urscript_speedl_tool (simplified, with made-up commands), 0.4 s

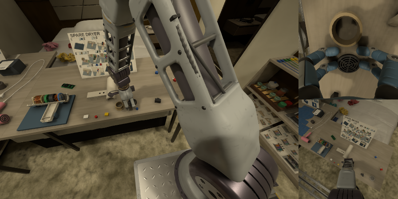R -127 558 416, 4 100 1, -39 0 92, 33, tips 19 -25 130, 18 24 129, -18 32 131, -18 -31 131. Base. Camera 559, 0 78 63, 100 0 0

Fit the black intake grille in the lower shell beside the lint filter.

speedl(in_tool([0.000, 0.000, -0.006, 0.00, 0.00, 0.00]), a=5)
rq_move(205)
set_thumb([0.000, 0.007, -0.002])
set_index([0.000, -0.011, -0.003])
set_middle([0.000, -0.010, -0.004])
set_ring([0.000, 0.012, -0.004])
set_base([0.000, 0.000, 0.000])
